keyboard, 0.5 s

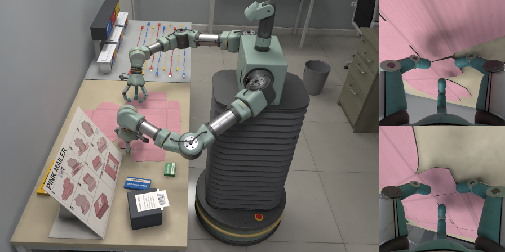R -250 1087 1504, -6 92 -38, 83 25 49, 51, tips 0 -31 133, 33 19 134, -27 16 133. L -239 1086 1190, -8 92 38, 1 38 -92, 50, tips 0 35 134, 27 -16 132, -27 -16 132. Base. Camera 1105, 2 64 77, 100 -3 0

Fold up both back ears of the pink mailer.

R> d1 r36 s17 k4 j2 x9 index -5 -4 -2 L> r36 w18 i4 e1 j2 x5 thumb 0 -3 -1
